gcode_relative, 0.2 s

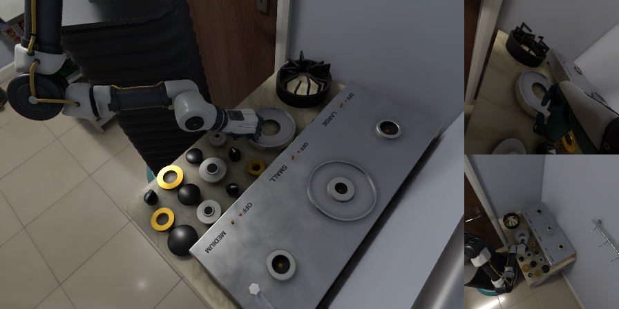R 301 -323 26, 16 5 -99, 95 25 17, 7, tips 17 31 107, 18 63 108, 6 44 74, -10 40 66, -21 39 60. Base. Camera 299 -801 683, -6 53 -84, 99 -3 -9

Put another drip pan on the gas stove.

G91 G1 X1.1 Y0.1 Z-3.0
